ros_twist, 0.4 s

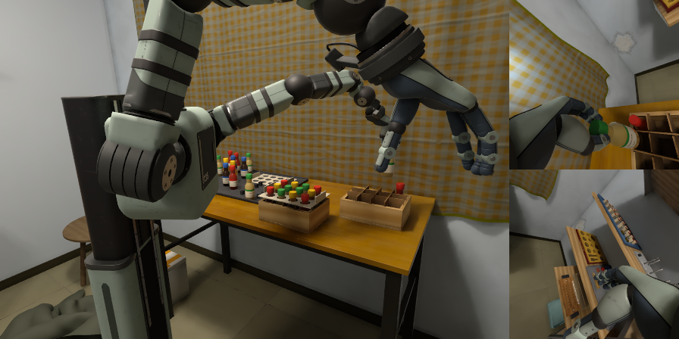R 471 -306 379, 0 0 -100, 100 0 0, 81, tips 13 -10 103, 18 89 104, 3 90 105, -11 90 102. L 671 416 251, 0 -1 -100, -97 -25 0, 20, tips 13 -23 104, 21 -56 105, 6 -57 106, -9 -36 47. Base. Camera 310 -656 472, -11 96 -27, 99 10 -4

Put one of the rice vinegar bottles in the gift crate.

right_twist: {linear: {x: -0.001, y: 0.000, z: 0.000}, angular: {x: 0.00, y: 0.00, z: 0.00}}
right_gripper: {position: 0.081}
right_thumb: {thumb_x: 0.000, thumb_y: 0.000, thumb_z: 0.000}
right_index: {index_x: 0.000, index_y: 0.000, index_z: 0.000}
right_middle: {middle_x: 0.000, middle_y: 0.000, middle_z: 0.000}
right_ring: {ring_x: 0.000, ring_y: 0.000, ring_z: 0.000}
left_twist: {linear: {x: 0.007, y: -0.004, z: -0.022}, angular: {x: 0.00, y: 0.00, z: 0.00}}
left_gripper: {position: 0.005}
left_thumb: {thumb_x: 0.000, thumb_y: 0.000, thumb_z: 0.000}
left_index: {index_x: -0.001, index_y: 0.001, index_z: -0.002}
left_middle: {middle_x: 0.000, middle_y: 0.000, middle_z: 0.000}
left_ring: {ring_x: 0.000, ring_y: -0.002, ring_z: 0.000}
cmd_vel: {linear: {x: 0.000, y: 0.000}, angular: {z: 0.000}}
